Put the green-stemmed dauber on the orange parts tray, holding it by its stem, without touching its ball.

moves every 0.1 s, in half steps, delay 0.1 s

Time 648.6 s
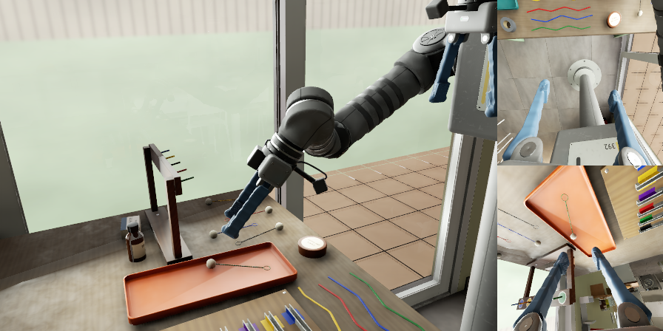C520 R489590410442582503496500400050e553569481 L596537412500600500480500598124e637478339

hold
hold
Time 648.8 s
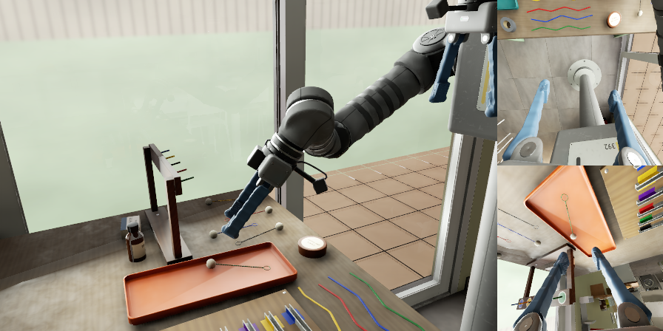C520 R489590410443582503496501400050e553569481 L596537412500600500480500598124e637478339

hold
hold
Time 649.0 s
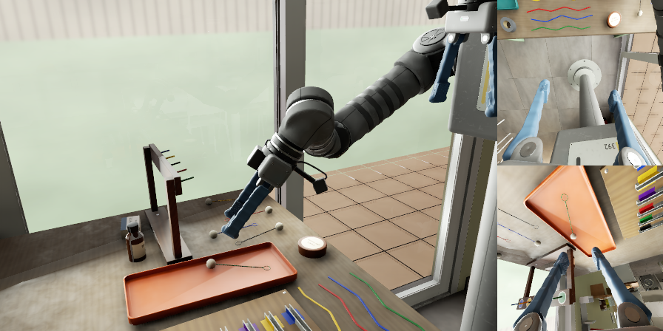C520 R489590410443582503496500400050e553569481 L596537412500600500480500598124e637478339

hold
hold
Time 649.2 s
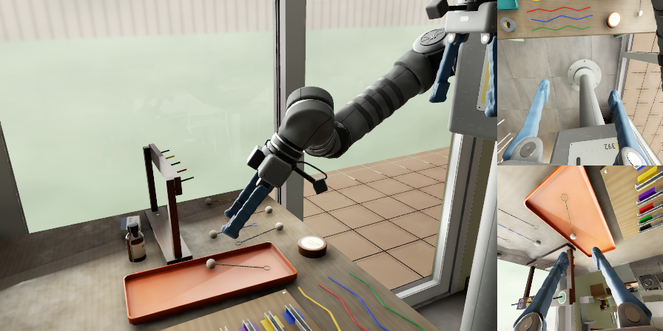C520 R489590410442582503496500400050e553569481 L596537412500600500480500598124e637478339

hold
hold
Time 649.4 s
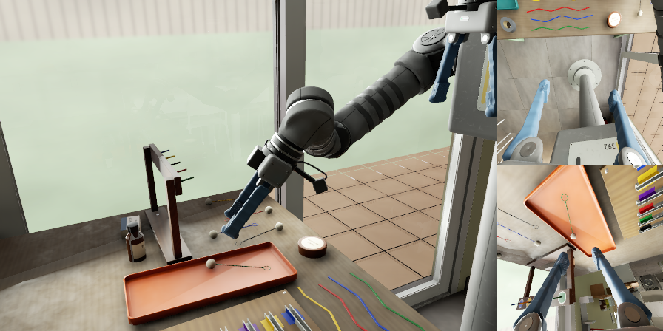C520 R489590410442582503496500400050e553569481 L596537412500600500480500598124e637478339

hold
hold
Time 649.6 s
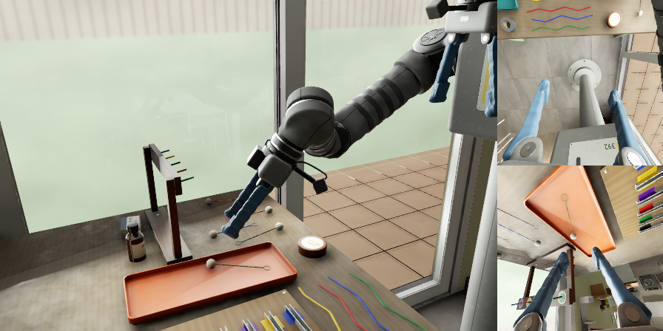C520 R489590410442582503496500400050e553569481 L596537412500600500480500598124e637478339

hold
hold
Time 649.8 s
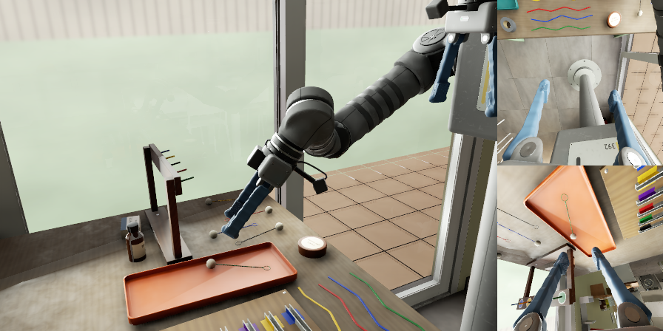C520 R489590410442582503496500400050e553569481 L596537412500600500480500598124e637478339

done
